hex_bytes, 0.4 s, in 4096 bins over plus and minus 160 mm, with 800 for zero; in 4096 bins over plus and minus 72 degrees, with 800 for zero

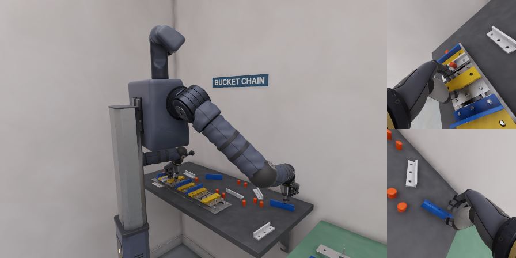R 454 560 1050, 3 100 5, 56 -6 83, 19, tips 15 30 124, 24 64 126, 6 64 125, -10 40 66, -22 39 59. L -141 559 1344, -1 100 1, 67 1 -74, 28, tips 15 -24 124, 24 -68 125, 6 -68 125, -10 -43 56, -22 -42 51. Base. Camera 617, 0 18 98, 100 2 0

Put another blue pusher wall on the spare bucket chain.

800801821800800800CDD800800800800800800800800800800800800800800800800800800800800800DA8800800800800800800800800800800800800800800800800800800
